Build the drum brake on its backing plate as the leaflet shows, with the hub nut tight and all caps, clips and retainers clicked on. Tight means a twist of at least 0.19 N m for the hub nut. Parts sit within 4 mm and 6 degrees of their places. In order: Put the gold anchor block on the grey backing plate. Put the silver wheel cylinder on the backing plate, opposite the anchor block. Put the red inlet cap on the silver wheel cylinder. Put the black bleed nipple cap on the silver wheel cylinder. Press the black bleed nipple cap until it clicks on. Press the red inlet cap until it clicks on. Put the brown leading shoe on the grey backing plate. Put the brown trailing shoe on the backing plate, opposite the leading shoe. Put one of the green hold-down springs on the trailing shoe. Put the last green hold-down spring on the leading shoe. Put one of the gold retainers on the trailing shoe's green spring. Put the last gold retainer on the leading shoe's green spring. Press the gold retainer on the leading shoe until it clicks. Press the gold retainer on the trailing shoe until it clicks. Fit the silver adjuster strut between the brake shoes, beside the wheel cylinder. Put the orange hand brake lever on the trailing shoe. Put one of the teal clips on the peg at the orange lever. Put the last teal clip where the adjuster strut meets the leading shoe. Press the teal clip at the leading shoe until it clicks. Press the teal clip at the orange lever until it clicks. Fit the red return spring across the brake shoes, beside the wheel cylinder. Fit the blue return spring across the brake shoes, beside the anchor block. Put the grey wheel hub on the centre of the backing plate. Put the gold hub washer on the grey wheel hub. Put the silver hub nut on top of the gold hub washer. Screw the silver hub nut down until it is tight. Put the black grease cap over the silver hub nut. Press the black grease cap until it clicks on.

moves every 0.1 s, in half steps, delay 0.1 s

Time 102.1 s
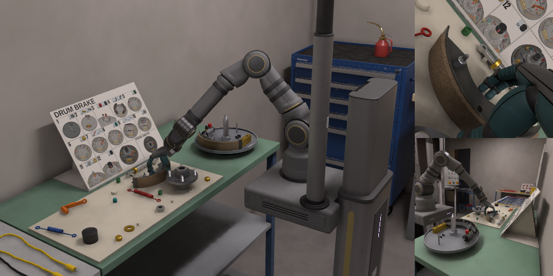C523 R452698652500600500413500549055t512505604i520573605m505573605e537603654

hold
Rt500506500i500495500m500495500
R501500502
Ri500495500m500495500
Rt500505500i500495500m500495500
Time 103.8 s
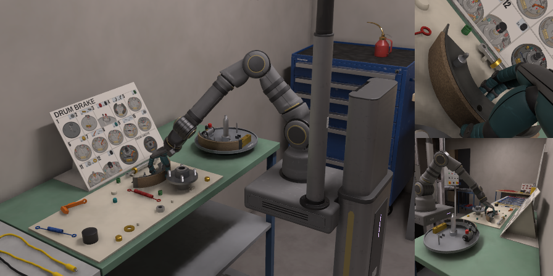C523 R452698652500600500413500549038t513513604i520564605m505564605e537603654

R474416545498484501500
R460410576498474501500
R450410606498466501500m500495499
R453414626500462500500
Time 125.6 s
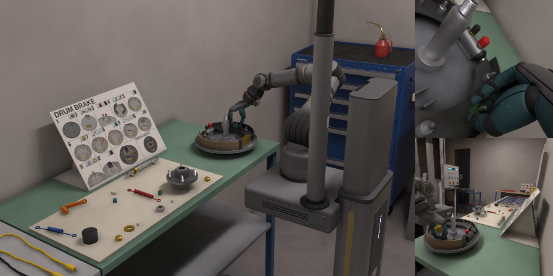C523 R525690742500600500404500529011t513527604i521549606m505552605e605623684

Rt500495500i500508500m500505500
Rt500496500
Ri499505500m501503501
hold
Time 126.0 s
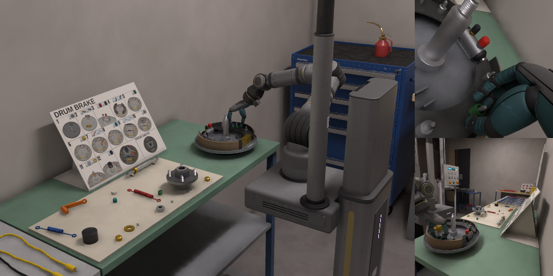C523 R525690742500600500404500529021t513522604i521556606m505556605e605623684

hold
hold
R492464493500502500500t500499500m500501500
R479434486500504500500
R443422475500508500500m500502500
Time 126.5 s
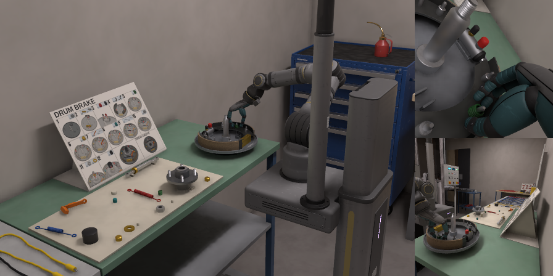C523 R525688742500600500405500530023t512522604i520557606m505557605e605623684

R407432468500512500500m500501500
R377452461500516500500
R361468453500518500500m500499500
R358482445500518500500
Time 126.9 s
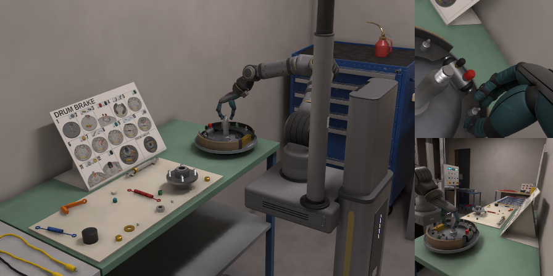C523 R512678737500600500407500536024t512521604i520557606m505558605e598615682

R359494437500516500500e394458493
R364500428500514500500e395464487
R367504418500514500500e396468479
R374506408501512502500
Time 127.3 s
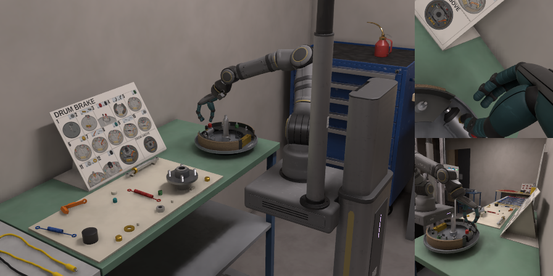C523 R491677728501600500410501543024t512521604i520557606m505557605e582608681

R379506401501512502500
R389506394501512502500
R395506386500512500500
R403506380500512500500
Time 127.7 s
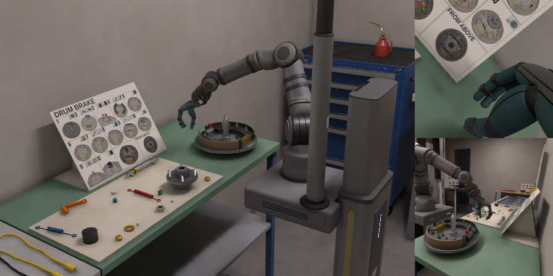C523 R473678713500600500413500549024t512521604i520557606m505557605e566603676

R411504374500512500500
R420504370501512502500e432488444
R428506363501512502500
R438506359501512502500
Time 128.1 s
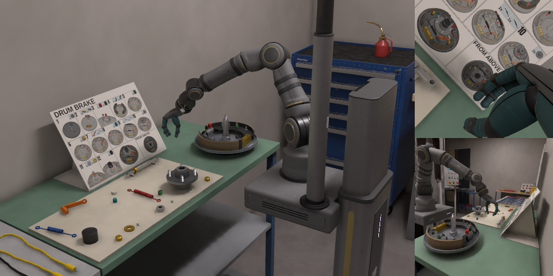C523 R459679695500600500416500554024t512521604i520557606m505557605e554600668

R447508354500512500500
R457506352500512500500
R469506350500512500500
R477506349500512500500
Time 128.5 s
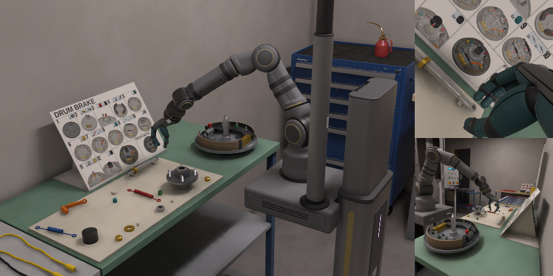C523 R451680673500600500420500559024t512521604i520557606m505557605e546600659

R489508347500512500500
R499510347500514500500e469504453
R509512347500516500500
R520514349500516500500
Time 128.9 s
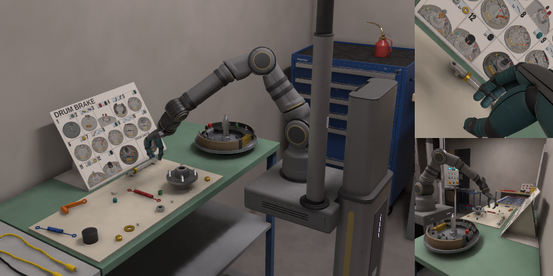C523 R449682650500600500424500565024t512521604i520557606m505557605e540600651

R529518354500518500500
R531528373500516500500
R528536401500514500500
R520532437
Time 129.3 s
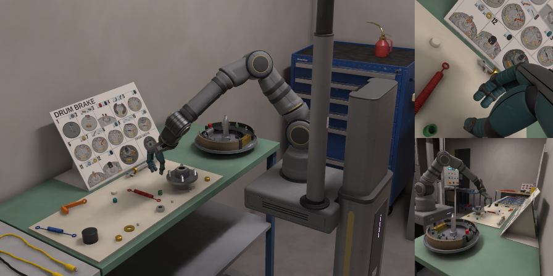C523 R453685628500600500430500571024t512521604i520557606m505557605e536601644

hold
hold
hold
hold
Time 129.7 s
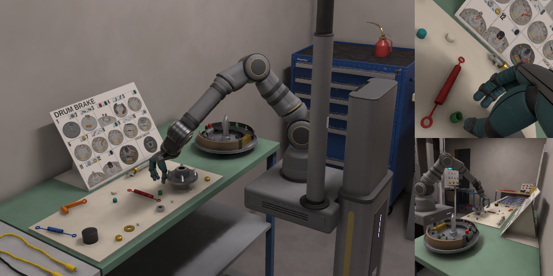C523 R455688622500600500432500573024t512521604i520557606m505557605e533602641

hold
hold
hold
hold
R502498503
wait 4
R500520503
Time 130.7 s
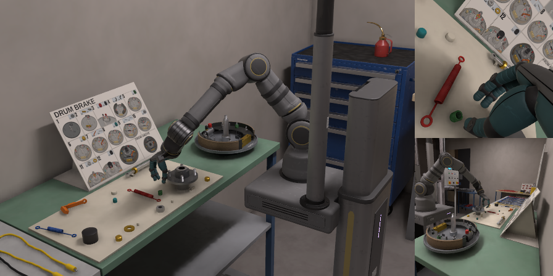C523 R455688622500600500432500573024t512521604i520557606m505557605e533602641

R498542504
R497556502
R498556501
R500546500
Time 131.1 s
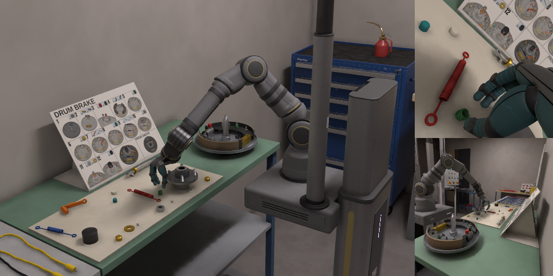C523 R455694623500600500432500573024t512521604i520557606m505557605e531604640

R501538502
hold
hold
R501504502
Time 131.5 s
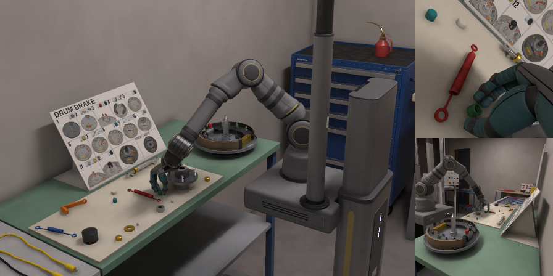C523 R455699623500600500432500573024t512521604i520557606m505557605e528607640

hold
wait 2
Rt500505500i500494500m500495500
hold
Ri500493500m500495500
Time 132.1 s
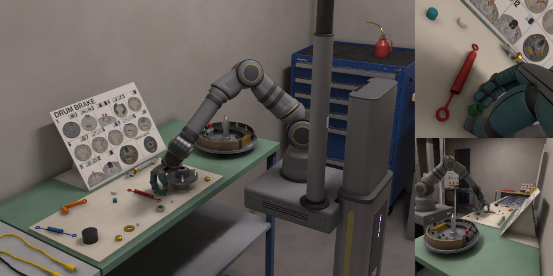C523 R455700623500600500432500573022t512522604i520556606m505557605e528607640

Rt500504500i500493500m500494500
Rt500504500i500493500m500495500
Rt500504500i500493499m500494500
Rt500501500i500497499m500498500
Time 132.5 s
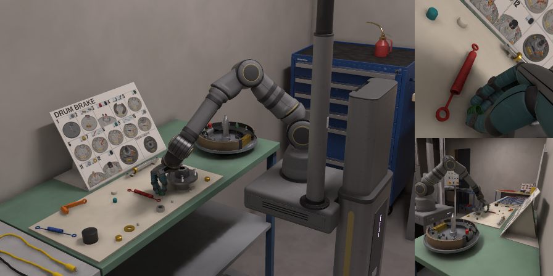C523 R455700623500600500432500573010t512527605i520549606m505550606e528607640

Rt501505498i499496498m500498498
Rt502510497i499496498m500497498
hold
Ri499495499m500496499
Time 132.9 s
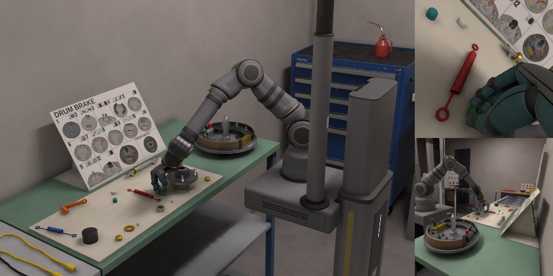C523 R455700623500600500432500573008t512527604i520547606m505548605e528607640

hold
hold
hold
R499472506
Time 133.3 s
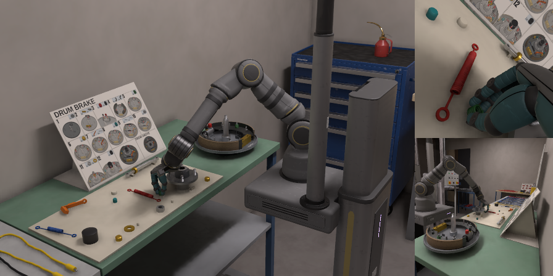C523 R455700623500600500432500573007t513528604i521547606m506548606e528607640

R498444514e525478513
R493420543
R487414578
R482426612
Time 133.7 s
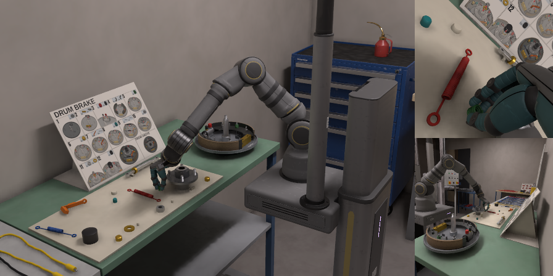C523 R454694624500600500432500573007t513528604i521547606m506548606e531604641

R481442633
R485458648
R489466654
R499470657
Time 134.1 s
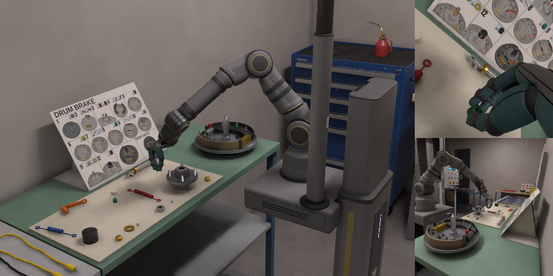C523 R452684641500600500432500573007t513528604i521547606m506548606e537600647

R508474655
R522476654501500502500
R539480649e545488536
R563482638e558480526
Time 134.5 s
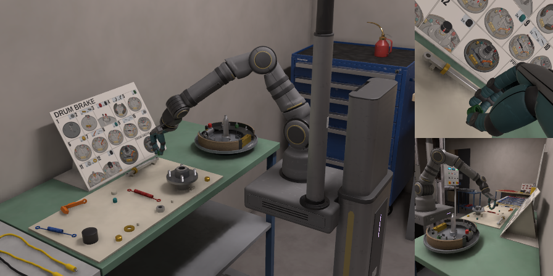C523 R452680664500600500432500573007t513528604i521547606m506548606e542599653

R584486627
R605488614
R617490604
R626494595
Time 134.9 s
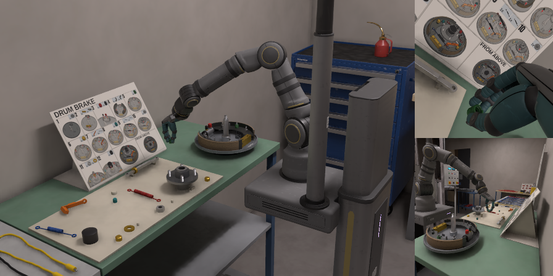C523 R462678684500600500432499573007t513528604i521547606m506548606e551595656

R631496586
R637500574
R638502566
R626514550502502499500
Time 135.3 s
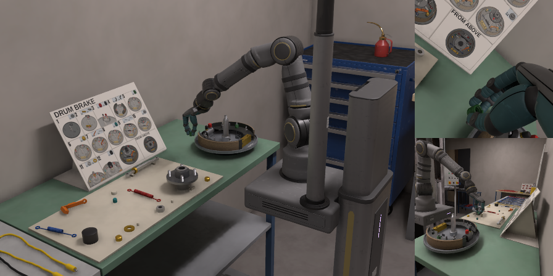C523 R482677698500600500432499573007t513528604i521547606m506548606e562591650

R604524537
R570524522
hold
hold
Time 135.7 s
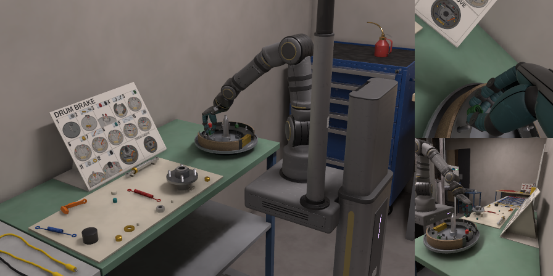C523 R498680704500600501432499573007t513528604i521547606m506548606e567589644

hold
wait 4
R500500500
hold
hold
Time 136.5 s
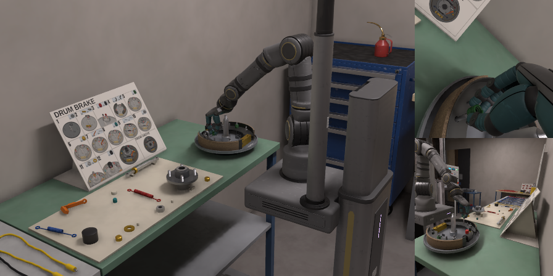C523 R501681705500600501432499573007t513528604i521547606m506548606e568589644

R500504500
R500510500503498500500
R500516500
R500522500
R500530500500500500500
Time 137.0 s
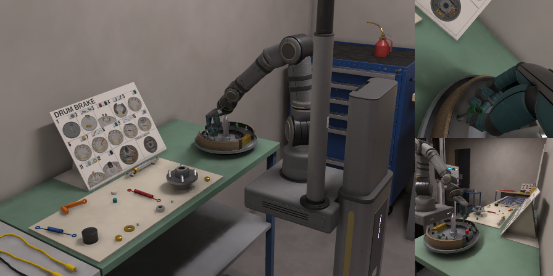C523 R501682704500600502432498573007t513528604i521547606m506548606e567589644

R500538500
R500538500
R500530500
R500518500
